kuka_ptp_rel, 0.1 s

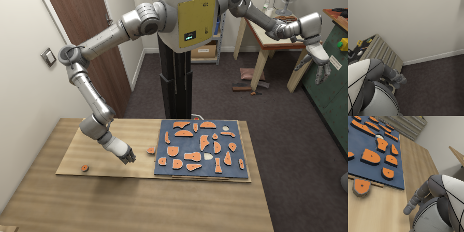R joints -26 73 2 106 90 -39 -34, 400 -583 966, 1 0 -100, 87 50 1, 25, tips 14 21 134, 17 79 135, 7 47 80, -11 44 70. L joints 23 54 -17 129 40 -91 46, 582 339 1162, 0 0 -100, -100 0 0, 104, tips 9 10 133, 25 -112 135, 6 -113 135, -11 -113 131. Torso joints 915. Base. Camera 892 -568 1737, -58 30 -75, 51 86 -6

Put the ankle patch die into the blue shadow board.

R: PTP_REL {A1 -1.53, A2 -0.42, A3 2.51, A4 -2.57, A5 3.13, A6 -0.99, A7 -3.58}
R: GRIP(27.4)
